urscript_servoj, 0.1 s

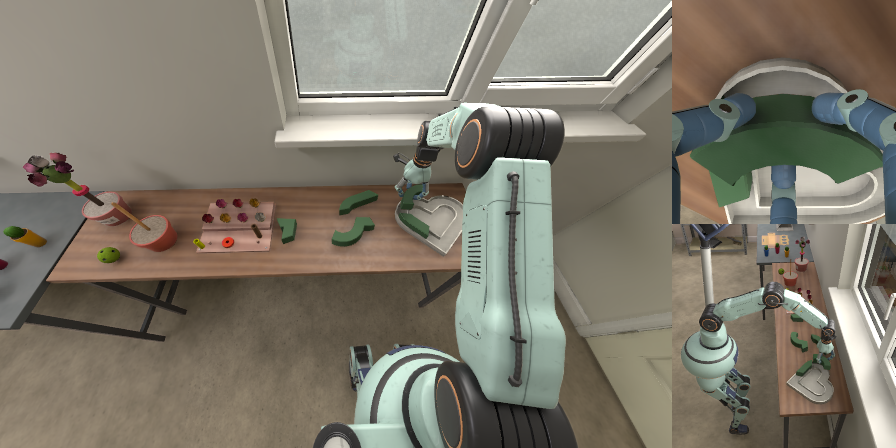R joints 8 50 73 2 50 65, 596 -87 101, 0 1 -100, 27 -96 -1, 43, tips 0 -29 146, 25 14 146, -27 15 146. Torso joints 286. Base. Camera 41 208 763, 53 -1 -85, -3 -100 0
servoj([0.1424, 0.8700, 1.2690, 0.0322, 0.8776, 1.1362])
rq_move(177)
set_thumb([0.000, -0.029, 0.146])
set_index([0.025, 0.014, 0.146])
set_middle([-0.027, 0.015, 0.146])
set_torso([0.286])
set_base([0.000, 0.000, 0.0000])

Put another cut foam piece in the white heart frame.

servoj([0.1465, 0.8658, 1.2993, 0.0367, 0.8343, 1.1458])
rq_move(206)
set_thumb([0.000, -0.027, 0.146])
set_index([0.022, 0.012, 0.145])
set_middle([-0.022, 0.013, 0.145])
